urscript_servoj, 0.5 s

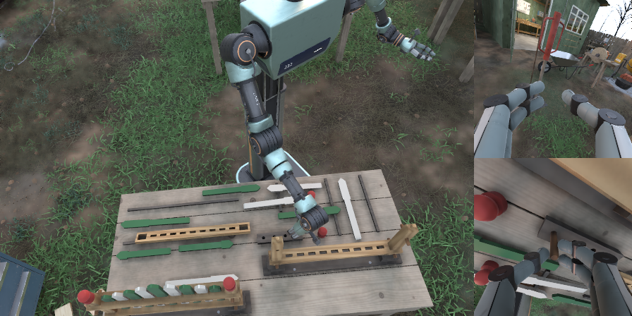R joints 28 4 48 4 -90 87, 484 -278 78, -25 0 -97, 0 -100 0, 11, tips 0 -14 146, 12 15 147, -12 15 147. L joints -58 60 59 -120 -59 -52, 226 742 258, 94 28 -19, 32 -91 24, 24, tips 0 21 146, 12 -20 147, -12 -20 146. Torso joints 873. Base. Camera 799 -676 1323, -50 26 -82, 56 83 -8
servoj([0.4821, 0.0773, 0.8338, 0.0616, -1.5710, 1.5173]) # right
rq_move(232) # right
set_thumb([0.000, -0.014, 0.146]) # right
set_index([0.012, 0.015, 0.147]) # right
set_middle([-0.012, 0.015, 0.147]) # right
servoj([-1.0111, 1.0396, 1.0376, -2.0932, -1.0355, -0.9020]) # left
rq_move(207) # left
set_thumb([0.000, 0.021, 0.146]) # left
set_index([0.012, -0.020, 0.147]) # left
set_middle([-0.012, -0.020, 0.146]) # left
set_torso([0.873])
set_base([0.000, 0.000, 0.0000])

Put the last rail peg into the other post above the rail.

rq_move(255) # right
set_thumb([0.000, -0.009, 0.145]) # right
set_index([0.012, 0.011, 0.146]) # right
set_middle([-0.012, 0.005, 0.147]) # right
rq_move(205) # left
